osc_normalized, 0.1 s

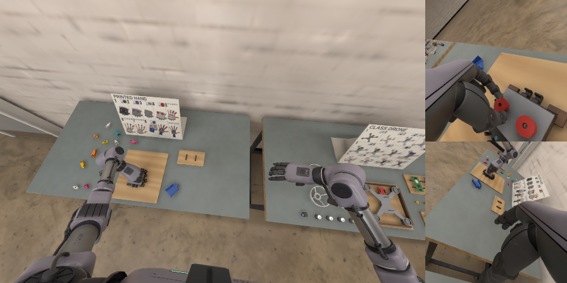R 340 -300 299, 0 0 -100, 18 98 0, 96, tips 15 -12 123, 26 105 124, 5 106 125, -16 106 122, -40 102 103. L 303 474 51, 2 -1 -100, 46 89 0, 9, tips 15 -30 124, 22 -63 125, 5 -45 63, -12 -43 55, -28 -40 50. Base. Camera 218 6 944, 39 4 -92, 11 -99 0

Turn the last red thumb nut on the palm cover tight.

[0.000, 0.000, 0.000, 0.000, 0.000, 0.000, -1.00, 0.000, 0.000, 0.000, 0.000, 0.000, 0.000, 0.000, 0.000, 0.000, 0.000, 0.000, 0.000, 0.000, 0.000, 0.000, 0.002, 0.002, 0.001, -0.002, 0.000, -0.087, 1.00, -0.007, 0.044, 0.013, 0.006, -0.042, 0.013, 0.000, 0.000, 0.000, 0.000, 0.000, 0.000, 0.000, 0.000, 0.000, 0.000, 0.000, 0.000]
